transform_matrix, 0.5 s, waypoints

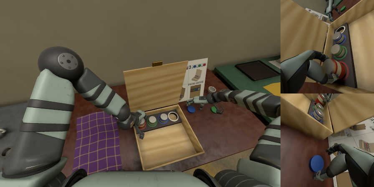R 495 -378 851, 1 1 -100, 39 92 1, 72, tips 13 -3 105, 20 82 106, 6 81 105, -9 34 55. L 372 -5 894, -1 -1 -100, -83 56 0, 45, tips 14 -10 104, 20 -68 105, 5 -68 105, -8 -36 46. Base. Head 0 53. Camera 129 -2 1493, 60 0 -80, 0 -100 0
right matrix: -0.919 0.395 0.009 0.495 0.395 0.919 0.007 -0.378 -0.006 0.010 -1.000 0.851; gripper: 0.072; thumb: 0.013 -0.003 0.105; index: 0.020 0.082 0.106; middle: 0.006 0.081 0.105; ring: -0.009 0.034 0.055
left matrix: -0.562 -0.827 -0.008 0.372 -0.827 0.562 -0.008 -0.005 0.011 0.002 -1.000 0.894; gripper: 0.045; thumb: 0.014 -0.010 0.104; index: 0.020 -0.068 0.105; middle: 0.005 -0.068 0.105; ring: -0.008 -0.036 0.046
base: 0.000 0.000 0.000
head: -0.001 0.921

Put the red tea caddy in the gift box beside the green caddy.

right matrix: -0.919 0.395 0.009 0.495 0.395 0.919 0.007 -0.378 -0.005 0.010 -1.000 0.851; gripper: 0.073; middle: 0.006 0.082 0.106
left matrix: -0.562 -0.827 -0.008 0.376 -0.827 0.562 -0.008 -0.006 0.011 0.002 -1.000 0.885; gripper: 0.030; thumb: 0.014 -0.040 0.096; index: 0.018 -0.052 0.103; middle: 0.005 -0.053 0.101
head: 0.002 0.920
